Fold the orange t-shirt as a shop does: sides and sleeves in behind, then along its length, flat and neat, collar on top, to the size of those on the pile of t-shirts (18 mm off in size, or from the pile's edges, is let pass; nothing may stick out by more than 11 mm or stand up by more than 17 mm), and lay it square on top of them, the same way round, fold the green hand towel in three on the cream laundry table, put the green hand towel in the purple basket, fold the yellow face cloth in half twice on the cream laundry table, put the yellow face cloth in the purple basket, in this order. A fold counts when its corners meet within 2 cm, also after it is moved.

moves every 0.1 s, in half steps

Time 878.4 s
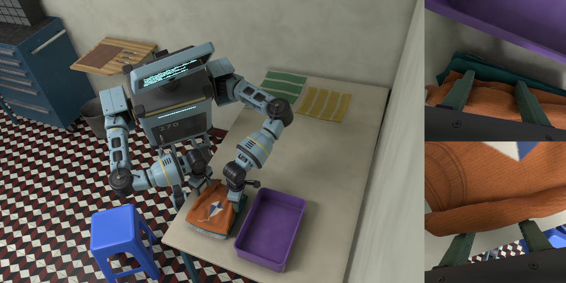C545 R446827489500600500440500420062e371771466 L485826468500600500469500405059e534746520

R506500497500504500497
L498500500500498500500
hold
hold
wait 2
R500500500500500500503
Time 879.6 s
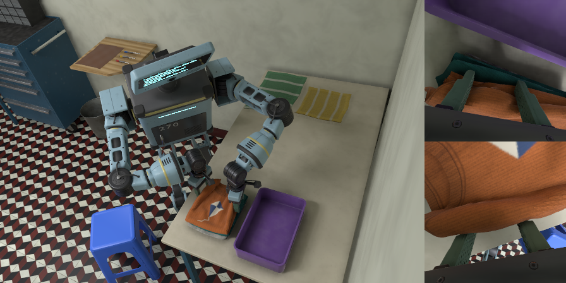C545 R445826490500600500442500419059e371771466 L486826467500600500468500405059e535746520

R483494509498488498500 L517494491501510504500
R485490507497488496500 L513488494501508506500
R488482504497490494500 L509482494501506508500
R492474503495492493500 L507474495503504508500e505486505
R496470501494492491500 L504470497503502508500
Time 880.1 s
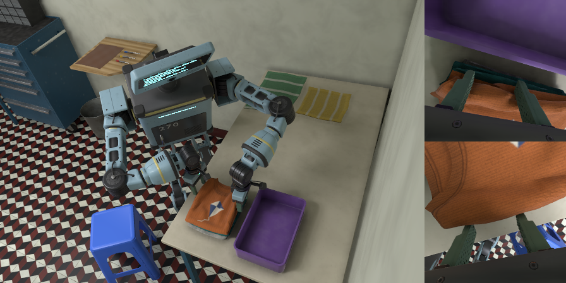C545 R441822491504600497450500413059e366768465 L489822465495600502462500408059e537745522

R500470500494492491500 L500470500504502510500
R502470500494494491500 L498472500506502511500
R504472497494496491500 L496472501506500511500
R504474497494496491500 L494474503504500512500
R504476497496496490500 L493476505504500510500
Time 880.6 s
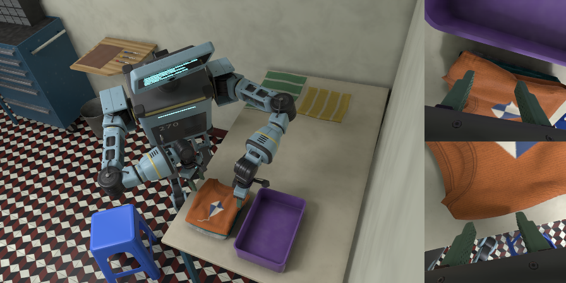C545 R442815491514599493455500411059e363765464 L488815465485599506461500408059e538743524

R506482497497498492500 L493480505503500508500
R504488497497500494500 L492486503503500506500
R502492500
hold
L500500500
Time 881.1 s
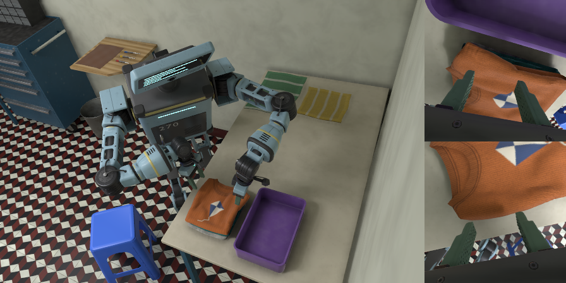C545 R442811491518598491456500410059e362763464 L487811466481598508461500408059e539743525

hold
hold
L503500506500496500500
L505500515498490498500
L509500529495484495500
L510502537493478493500
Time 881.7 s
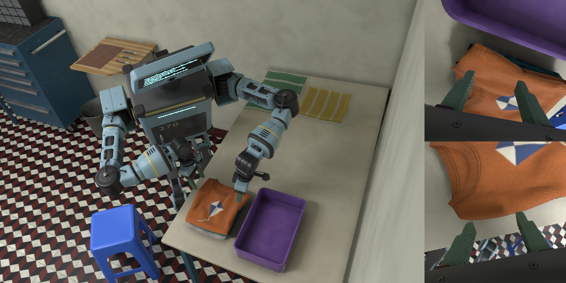C545 R442811491518598491456500410059e362763464 L488811471483598504470498405059e542742528

L511504545491474493500
L512502549491472493500
L510502551490470491500
L506504552490470491500
L504504552491470495500e520490535
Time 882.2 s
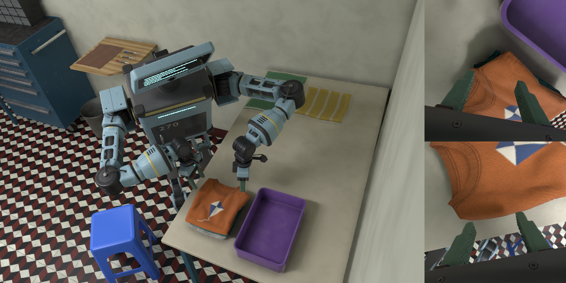C545 R442811491518598491456500410059e362763464 L490812484490599490496490401059e550740539

L502506552493468497500
L501510555494468501500
L495516558495470507500
L494520550495474509500
L494518535497480507500
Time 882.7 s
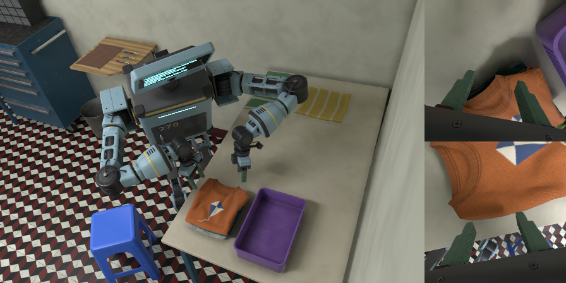C545 R442811491518598491456500410059e362764464 L489816498490598482523485404059e555742550

L493518530499486504500
L492518528499486504500e510546523
L491516522499488504500e511584531
R502500500 L494514515499490504500e505598534
L498512512499490504500e500590536
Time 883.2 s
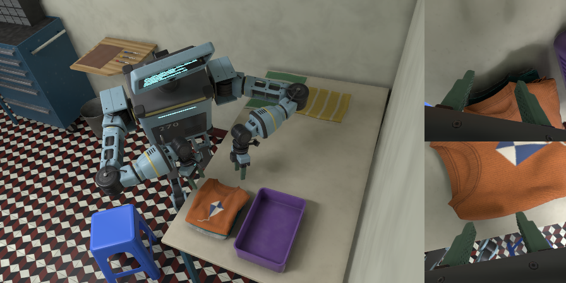C545 R443811491518598491456500410059e362764464 L487820504489597480535485408059e557757556

L498514511499492504500e494584535
L498514511498492502500e489578532
L498514511498490502500e487570531
L496514511496490503500e487562531
L494528513497488505500e482564537
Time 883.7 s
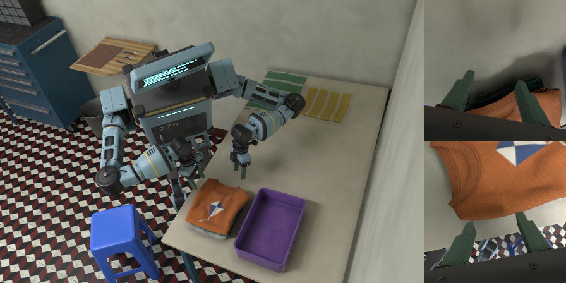C545 R443812491518598491456500410059e362764464 L487824507488596477543484411059e555778565

L494544515497486507500e477568546
L494550515497488505500e479558544
L494544511499492504500e481544533
L494526503498494502500e487526520
L498510500
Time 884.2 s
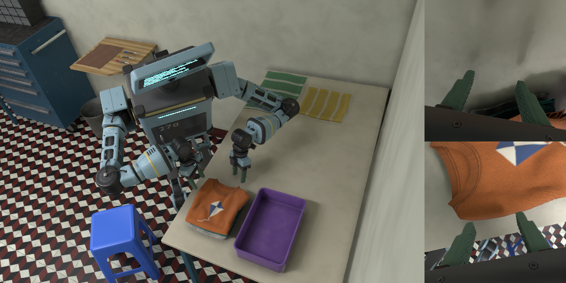C545 R443811491518598491456500410059e362764464 L485834510486596474551484416059e550791575

hold
hold
L500500498496502503497
L501498496492504503492e501502520
L501496494487504504500
L503496491481504507494e504496538
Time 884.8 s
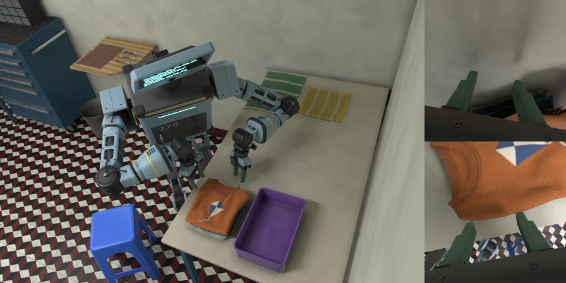C545 R443811491518598491456500410059e362764464 L486834509484594469550480416051e550791579

L502494489477506508500e504496548
L502494488475508508493e500498551
L504492487475506508500e498496551
L504494487475506508494e498496549
L502492489477506508500e495496545
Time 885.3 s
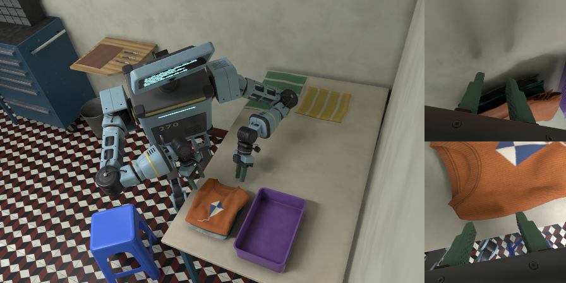C545 R443811491518598491456500410059e362764464 L486832506476584452547467418033e550790592

L503494491479506508500e495498541
L503496493485504507500e493500532
L501498494488502504500
hold
L500500500498500500497
